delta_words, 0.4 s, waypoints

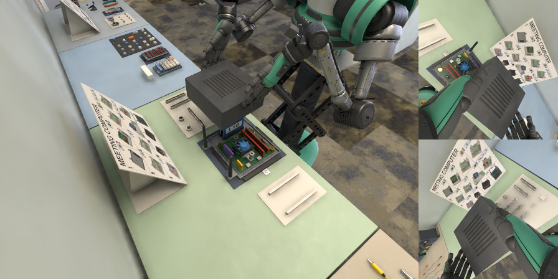R 36 417 672, 32 35 -88, -71 71 2, 30, tips 56 104 74, 27 143 97, 4 154 101, -18 145 97, -40 123 85. L 94 424 594, -76 34 56, 17 -72 67, 30, tips 55 -104 74, 27 -144 96, 4 -153 102, -18 -145 98, -39 -122 86. Base. Camera 703, -4 79 61, 100 5 0

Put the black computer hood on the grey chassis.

R right 57 up 2 near 73 tipnear 2 tipright 2 close 14t500500500i499493507m501488512r500493508l500500500 L right 41 up 2 near 58 tipaway 2 cw 4 tipleft 2 close 15t500500500i499503503m500511511r501507507l501502502 B500500500
